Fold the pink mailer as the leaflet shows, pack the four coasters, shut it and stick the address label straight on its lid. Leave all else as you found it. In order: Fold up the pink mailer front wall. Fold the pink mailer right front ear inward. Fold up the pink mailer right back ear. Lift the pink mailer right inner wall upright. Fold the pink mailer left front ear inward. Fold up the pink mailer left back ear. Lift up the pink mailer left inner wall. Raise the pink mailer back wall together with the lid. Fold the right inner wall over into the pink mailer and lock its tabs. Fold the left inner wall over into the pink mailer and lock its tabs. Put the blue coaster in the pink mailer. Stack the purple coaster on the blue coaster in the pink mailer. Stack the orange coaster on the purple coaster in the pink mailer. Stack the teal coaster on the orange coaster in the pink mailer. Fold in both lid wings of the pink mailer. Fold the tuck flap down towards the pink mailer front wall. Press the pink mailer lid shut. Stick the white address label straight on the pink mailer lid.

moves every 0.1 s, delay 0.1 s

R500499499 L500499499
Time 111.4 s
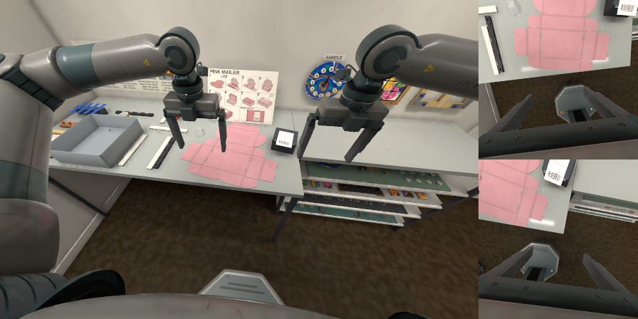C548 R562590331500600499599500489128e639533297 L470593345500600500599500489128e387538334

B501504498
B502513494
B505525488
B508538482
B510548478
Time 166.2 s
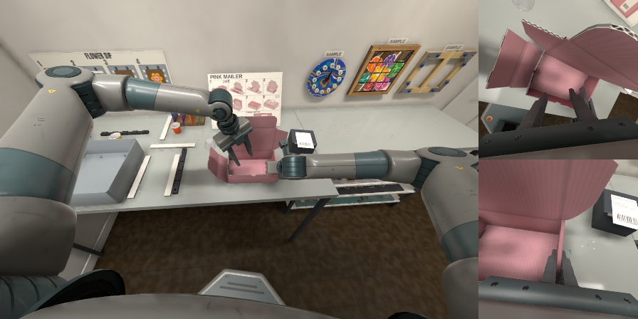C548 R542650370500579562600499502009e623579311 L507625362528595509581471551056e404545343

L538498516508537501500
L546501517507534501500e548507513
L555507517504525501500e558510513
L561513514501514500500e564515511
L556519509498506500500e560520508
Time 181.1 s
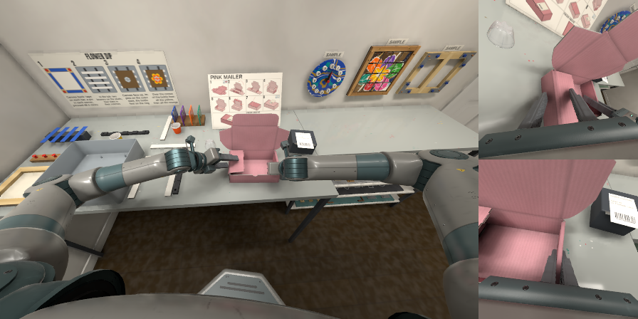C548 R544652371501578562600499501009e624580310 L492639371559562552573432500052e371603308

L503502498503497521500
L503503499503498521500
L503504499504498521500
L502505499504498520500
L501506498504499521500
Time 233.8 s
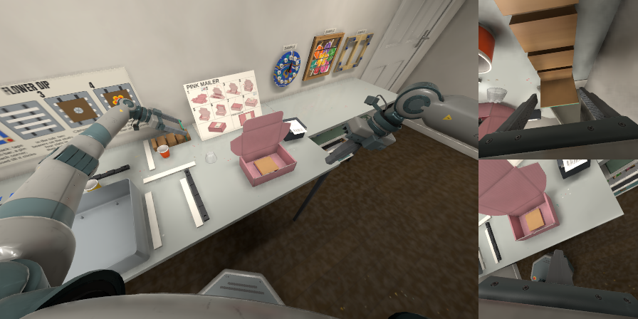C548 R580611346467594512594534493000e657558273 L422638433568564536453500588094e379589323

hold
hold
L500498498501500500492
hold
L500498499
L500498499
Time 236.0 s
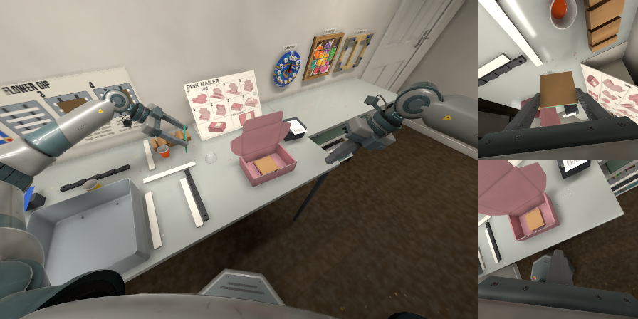C548 R580611346467594512594534493000e657558273 L443618387563575521483487598089e355579302

L546501443504525514500
L547500445504526515500
L549501447505526515500
L551501451505527516500
L554501458505527516500
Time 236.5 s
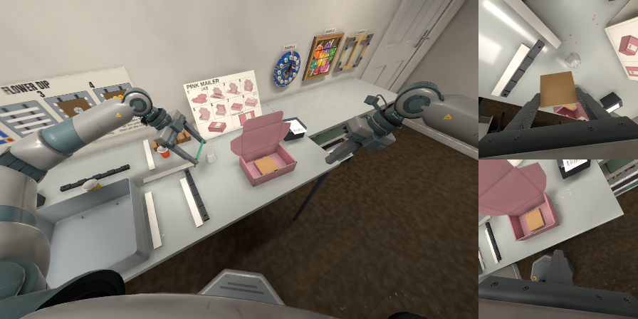C548 R580611346467594512594534493000e657557273 L463618363549587505524481595089e362578311

L559501469505527516500
L563502482505526516500
L564503496505525515500
L564503509505523514500
L563503518505521512500
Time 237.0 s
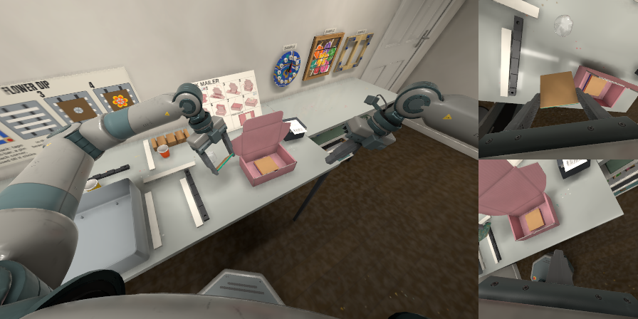C548 R580611346467594512594534493000e657557273 L489620351527596497563485576089e391577335

L562503524505519511500
L560504529505518511500
L559505532505517510500
L557509535504515508500
L555512538504512506500
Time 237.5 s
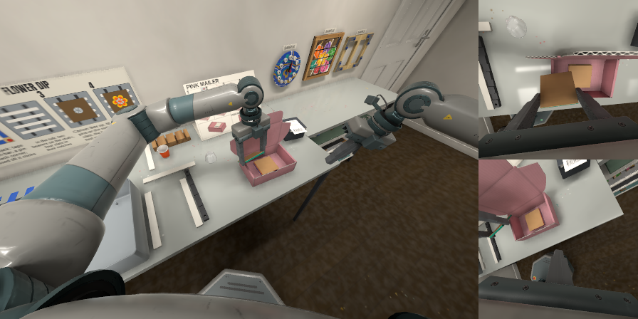C548 R580611346467594512594534493000e656557273 L516622361507600497585496552089e429571347

L542512533503508504500
L524507521503504502500
L508503509
hold
L497499500500500499500
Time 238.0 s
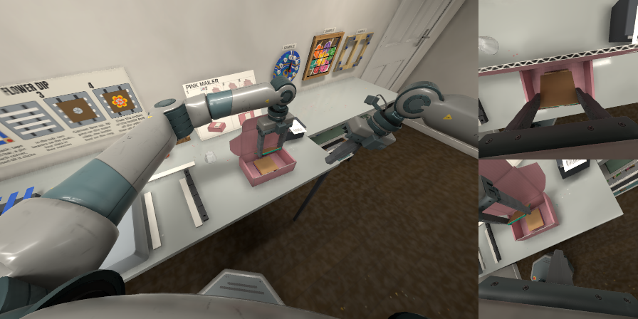C548 R580611346467594512594534492000e656557273 L532626373500600500591500541089e451567348

hold
hold
L500518497
L501534496500500501500
L501542494
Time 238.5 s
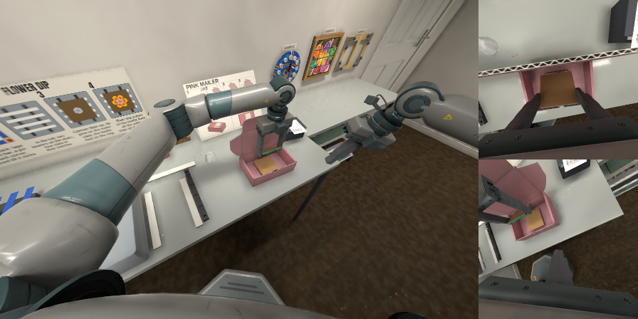C548 R580611346467594512594534493000e656557273 L533627373500600500591500541089e451568348

L502535494500500500500
L502529492
L503524491
L502523491
L501523493
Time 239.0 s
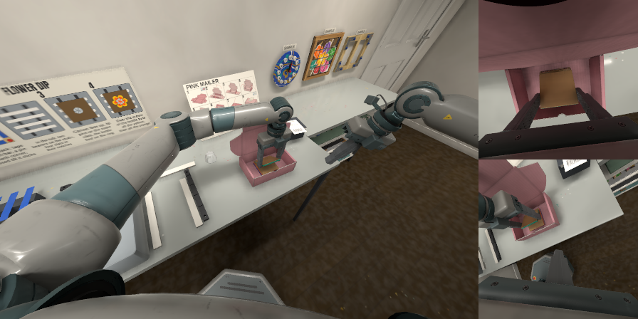C548 R580611346467594512594534493000e656557273 L534642371500600500591500541090e452577346

L500516496
hold
hold
hold
L498498499499500500515
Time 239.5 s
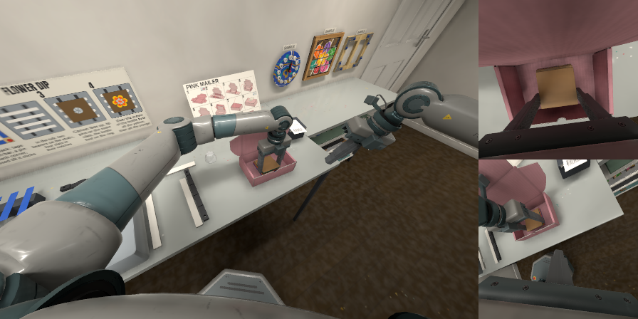C548 R580611346467594512594534493000e656557273 L535648369500600500591500541089e453580345

L498494499
L498476500
L496458501500501500500
L488445498500506500500
L478444494500512500500
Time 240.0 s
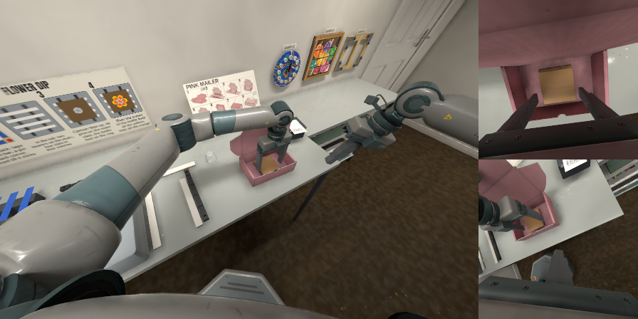C548 R580611346467594512594534493000e656557273 L534642369500600499591501541104e452576346

L464450487500521500500
L453457482500528500500
L445463478500533500500
L443465477499535500500e443471499
L443466476499535500500e444471496
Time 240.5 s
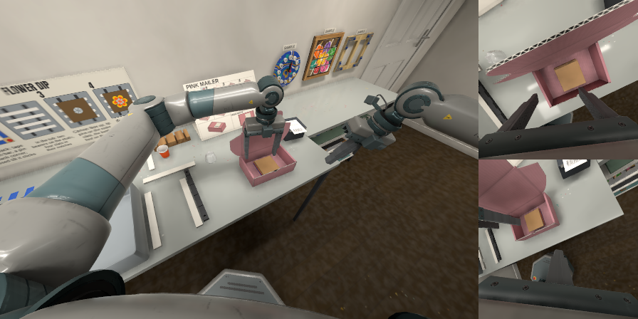C548 R580611346467594512594534493000e656557273 L519621364500600501599500510104e436565349

L446468477499533501500e450473494
L462479483499523501500
L480489490
hold
hold
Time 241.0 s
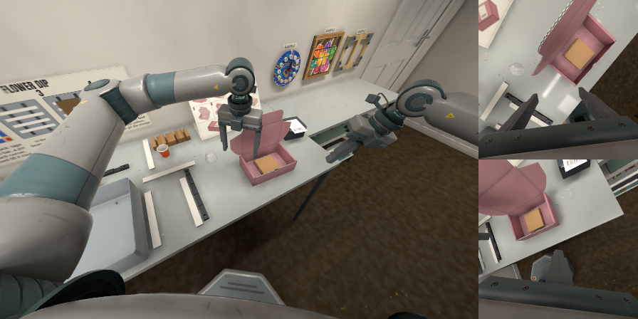C548 R580610346467594512594534493000e657557273 L500609356500600501595500469104e417554347

hold
hold
hold
L498500499
L498500500
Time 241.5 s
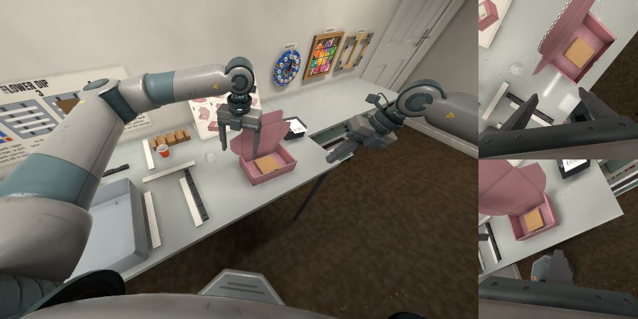C548 R580610346467594512594534493000e657557273 L500609356500600500595500469104e417554347

hold
hold
hold
B500499500
B500495504
B501486511
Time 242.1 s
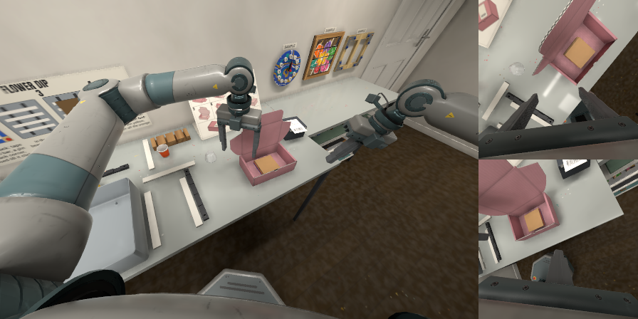C548 R580610346467594512594534493000e657557273 L500609356500600500595500469104e417554347

B501476518
B502467525
B502459532
B503451538
B503445543
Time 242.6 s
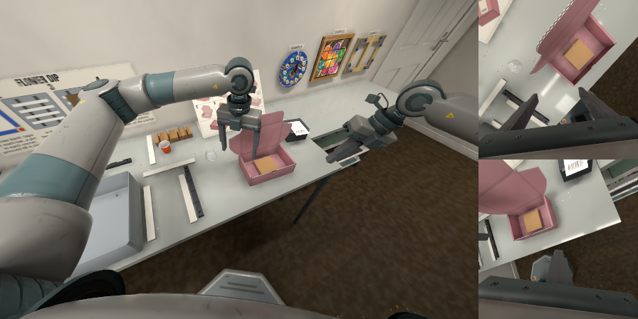C548 R580610346467594512594534493000e657557273 L500609356500600500595500469104e417554347

B504440547
B505436550
B505433551
B505432552
B505433552
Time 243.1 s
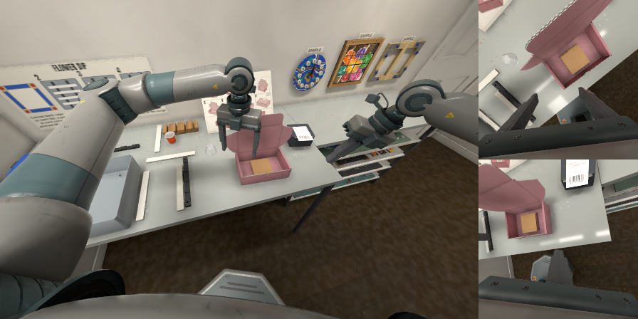C548 R580610346467594512594534493000e657557273 L500609356500600500595500469104e417554347

B505435551
B505439549
B505443545
B504449540
L498499499 B502456534
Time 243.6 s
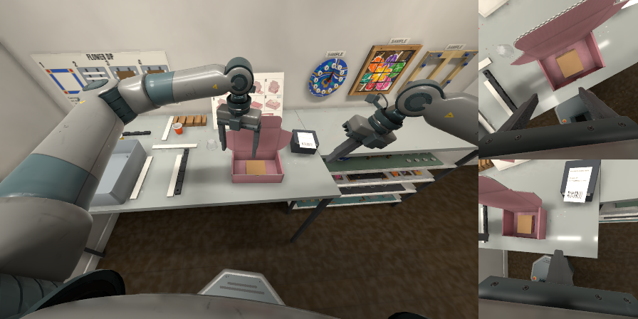C548 R580610346467594512594534493000e656557274 L499609356500600500595500469104e416554347

B502464528
B501473521
B501483514
B500492507
hold
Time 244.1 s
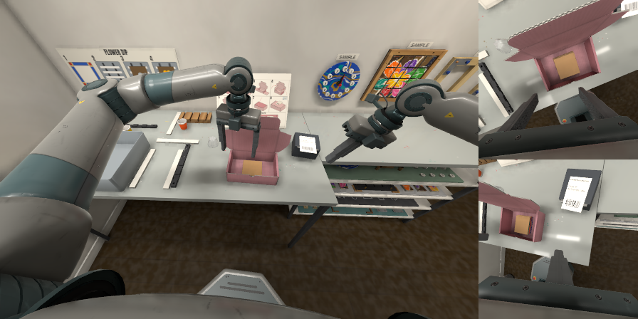C548 R579610346467594512594534493000e655557274 L499609356499600500595501469104e415554347

hold
hold
hold
hold
hold
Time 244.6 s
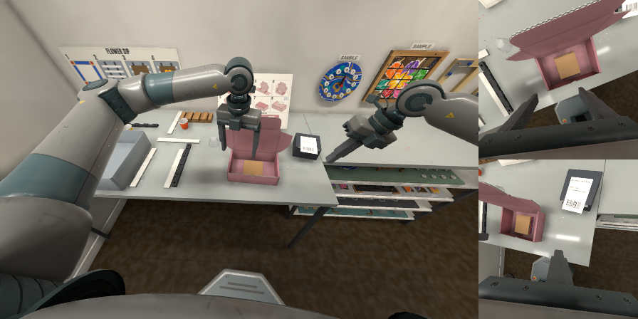C548 R580610346467594512594534493000e657557273 L500609356500600500595500469104e416554347

hold
hold
R484496514499495495540 L492497513500503500460
R469494529498490490540 L485495527499506500460
R456492541496486487540 L479494538499508500460
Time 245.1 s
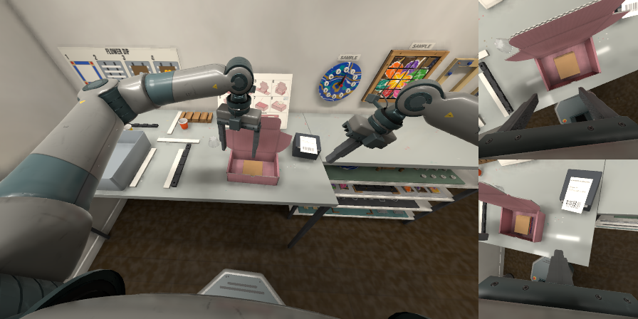C548 R579610347468594512594533494000e655557276 L499608357499600500595501468103e416554347

R453492545496485485530 L476494541498509499489
R454491543496484485500 L477493540499509499500
R455490542497484486500e433481565 L479492538499509500500
R456490542498485486500 L479492538500509500500
R459491540498486487500 L480493536500508500500
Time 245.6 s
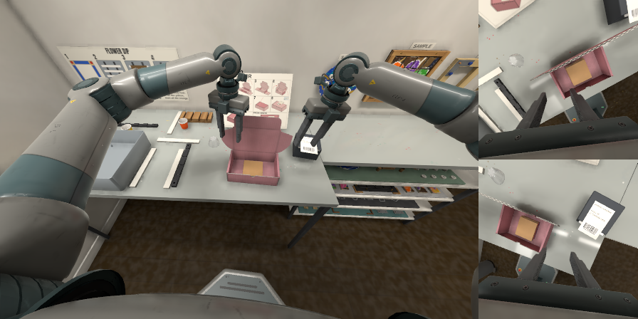C548 R560607366487599500598513515060e631552308 L491606374500600497590499456060e413553345

R471494528499490490500 L485496525
R485497514 L492497513500503500500
hold
hold
hold
